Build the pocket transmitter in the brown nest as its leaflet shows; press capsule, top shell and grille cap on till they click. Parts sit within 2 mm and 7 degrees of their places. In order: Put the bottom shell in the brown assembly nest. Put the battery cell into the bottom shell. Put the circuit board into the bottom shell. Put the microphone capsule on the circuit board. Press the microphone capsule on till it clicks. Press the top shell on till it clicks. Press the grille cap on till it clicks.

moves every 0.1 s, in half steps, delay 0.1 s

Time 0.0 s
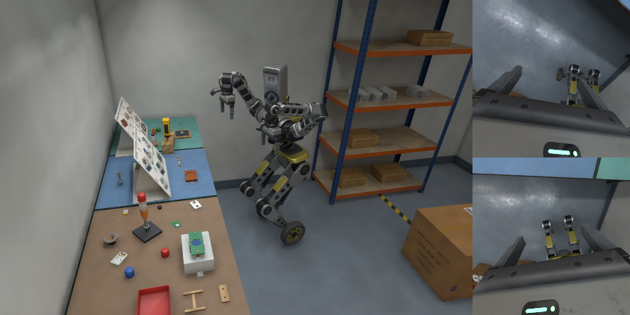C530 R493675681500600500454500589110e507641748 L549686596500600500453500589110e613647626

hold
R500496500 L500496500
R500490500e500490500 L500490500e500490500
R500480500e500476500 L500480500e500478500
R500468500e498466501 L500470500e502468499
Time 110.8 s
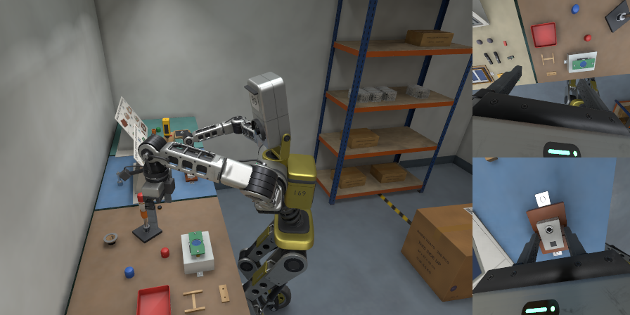C530 R442743628500600500598500521049e511671639 L451653429500600500514500599110e520614416

R496460473e495478498
R492456446
R490452423
R487452409
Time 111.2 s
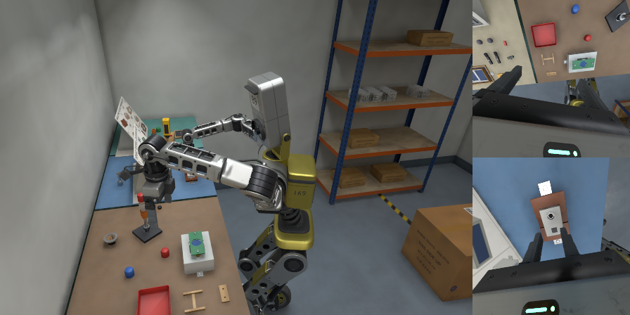C530 R441734620500600500598500521035e509667638 L451653429500600500514500599110e520614416

R485456403
R485462403e459478466
R486470411
R490480423
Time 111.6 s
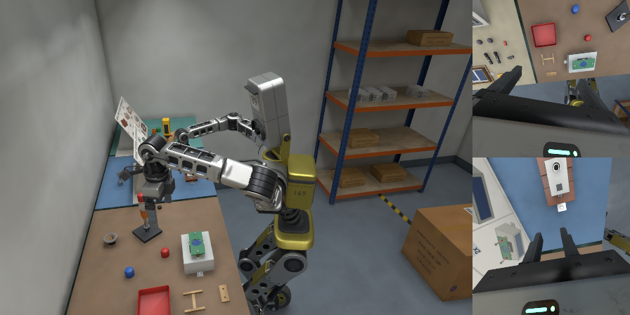C530 R438725599500600500598500521035e500663631 L451653429500600500514500599110e520615416

R490490443
R494496463
R499498483
R500500496
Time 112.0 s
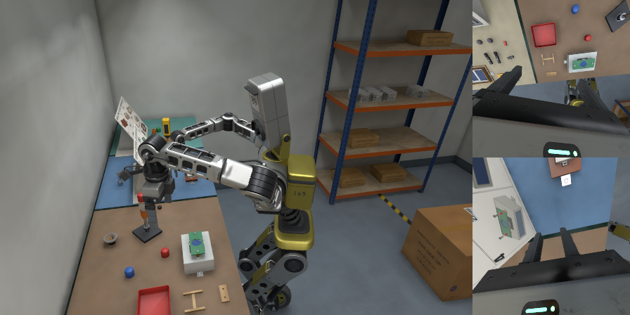C530 R436722588500600500598500521035e496662627 L451653429500600500514500599110e520615416

hold
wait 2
R500500500 B501500500
B508500500
B517500500
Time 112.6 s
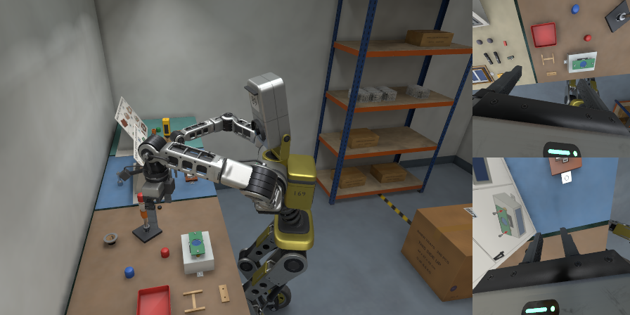C530 R435722588500600500598500521035e495662627 L450653429500600500514500599110e519615416

B521500500
B514500500
hold
hold
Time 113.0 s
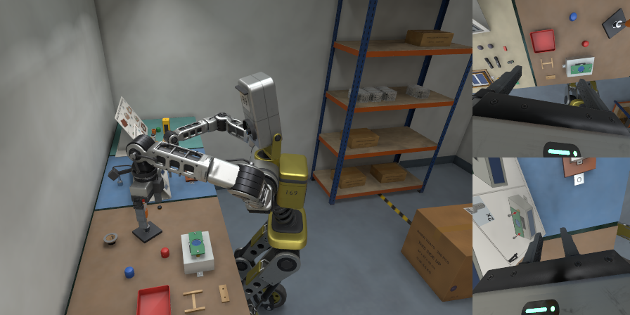C530 R428723589500600500598500521035e489662628 L443653430500600500514500599110e512615417

hold
hold
hold
hold
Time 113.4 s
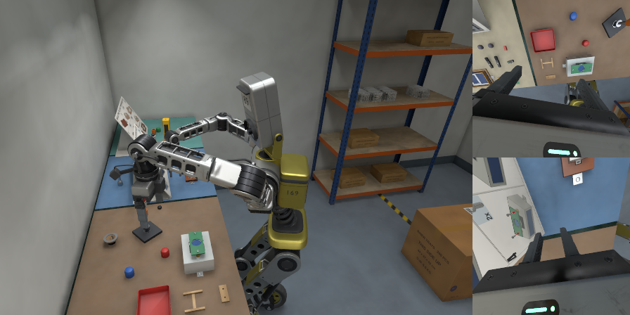C530 R429723589500600500598500521035e489662628 L444653430500600500514500599110e513615417

R498502481
R494504459
R490510432
R486514411
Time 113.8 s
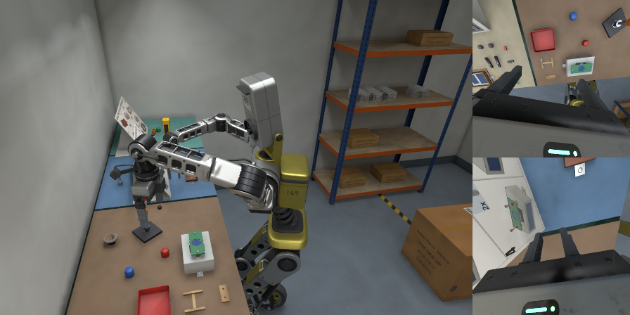C530 R428724580500600500598500521035e485663623 L444653430500600500514500599110e513615417

R483520399
R479528401e457510428
R470542419e459516424
R459552442
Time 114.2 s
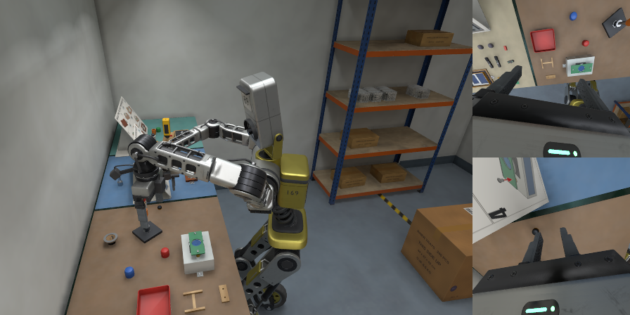C530 R423730560501600500598499521035e475666607 L444653430500600500514500599110e513614417

R461552470
R469544490
R476532500
R486522502
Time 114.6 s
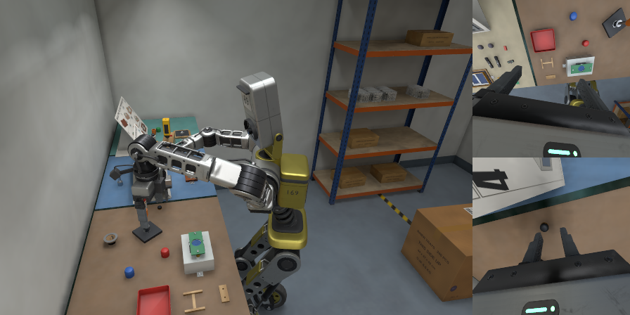C530 R415740556501600500598499521035e472672598 L444653430500600500514500599110e513614417

R492514502
R496510502
hold
hold
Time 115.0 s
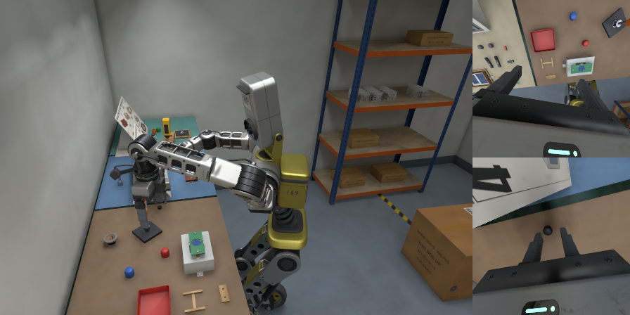C530 R414742556500600500598500521035e472673597 L444653430500600500514500599110e513614417

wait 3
R497504499
R495510498
R494514496
R494512496
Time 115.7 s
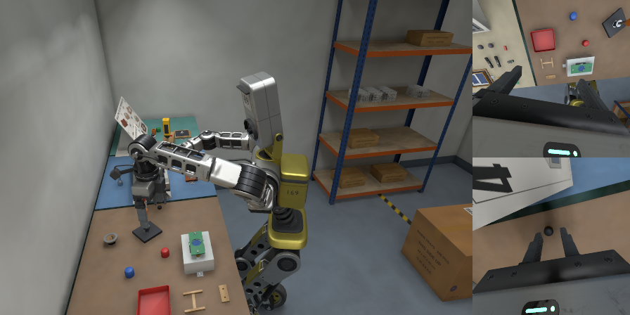C530 R414743556500600500598500521035e472675596 L444653430500600500514500599110e513614417

R495512498
R495512498
R497512499
R499512498501500502490
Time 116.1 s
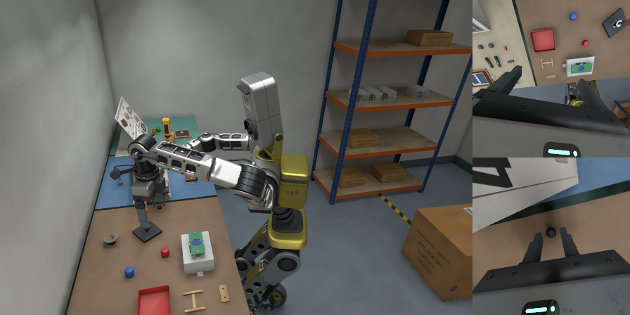C530 R412746555500600500598500521035e471676594 L444653430500600500514500599110e513614417

R500512500
R500510500
R500506500
hold
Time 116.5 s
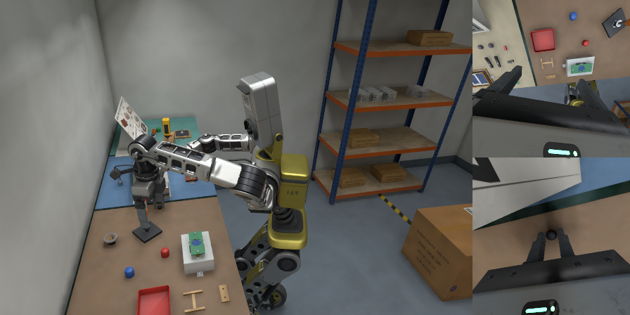C530 R412748555500600500598500521025e471677593 L444653430500600500514500599110e513614417

hold
R500500500500500500492
hold
hold
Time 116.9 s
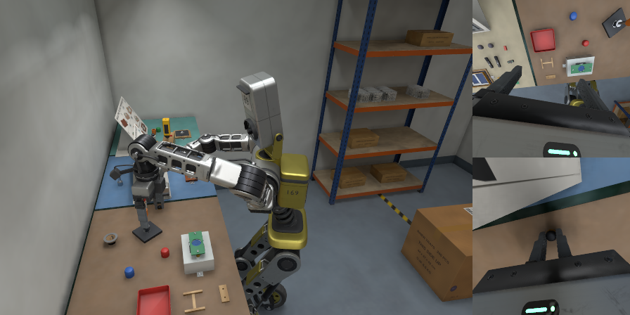C530 R412748555500600500598500521020e471677593 L444653430500600500514500599110e513614417

hold
R500500500500500500496
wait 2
R500484500500500500490
R504466500
R521448497
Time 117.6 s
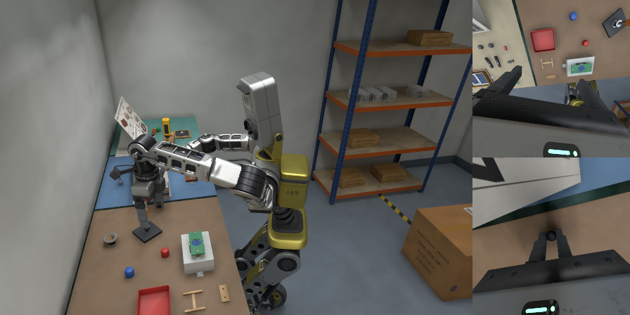C530 R413745555499600500598501521020e472675595 L444653430500600500514500599110e513614417

R538436500e506454539
R547430520499500498500
R551434547
R545446571
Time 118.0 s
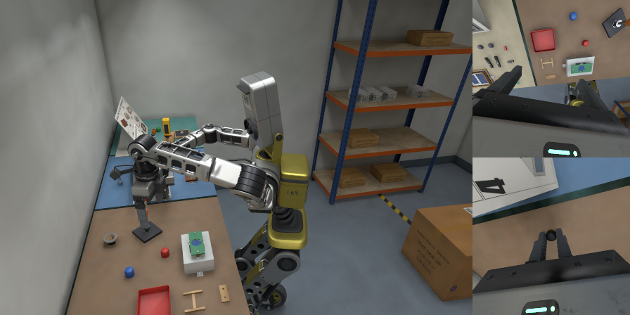C530 R422730559499600500598501521020e476666608 L444653430500600500514500599110e513614416

R537458587501500497500
R532472595
R529484602e551486569
R525496603
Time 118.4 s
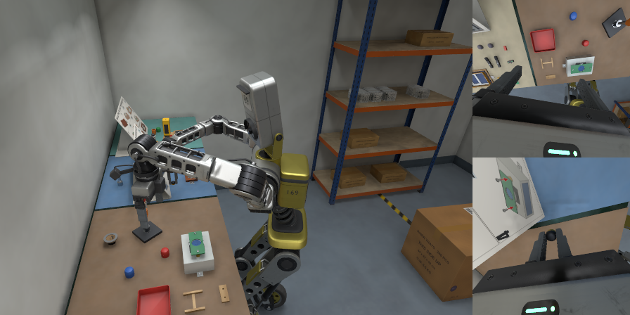C530 R430724580500600500598500521020e486662624 L444653430500600500514500599110e513614417

R522504602
R524512602
R524518602
R521522601
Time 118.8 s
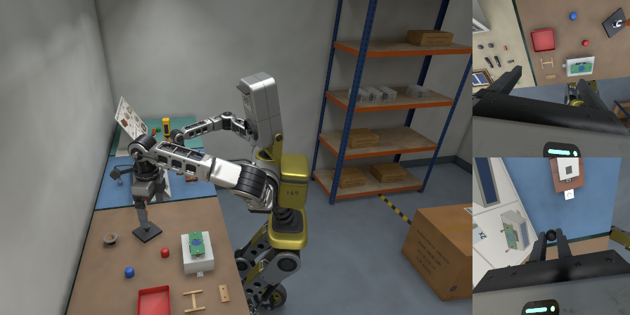C530 R435726602500600500598500521020e498664636 L444653430500600500514500599110e513615417

R521524599e547506533
R520526593
R518526584
R515524568
